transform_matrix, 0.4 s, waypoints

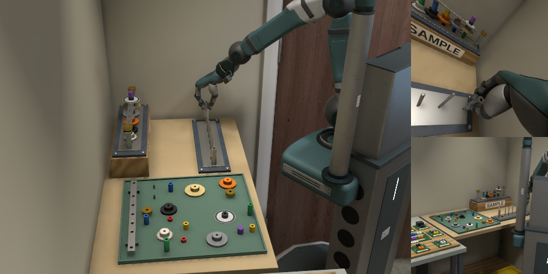R 479 200 883, 0 0 -100, 92 40 0, 6, tips 15 35 124, 25 55 125, 6 57 125. Base. Camera -689 1231 1641, 65 -57 -49, -66 -75 0
matrix: -0.401 0.916 0.001 0.479 0.916 0.401 0.000 0.200 -0.001 0.001 -1.000 0.883; gripper: 0.006; thumb: 0.015 0.035 0.124; index: 0.025 0.055 0.125; middle: 0.006 0.057 0.125
base: 0.000 0.000 0.000

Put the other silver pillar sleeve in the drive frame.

matrix: -0.400 0.916 0.004 0.479 0.916 0.400 -0.001 0.200 -0.003 0.003 -1.000 0.862; gripper: 0.000; index: 0.024 0.055 0.125
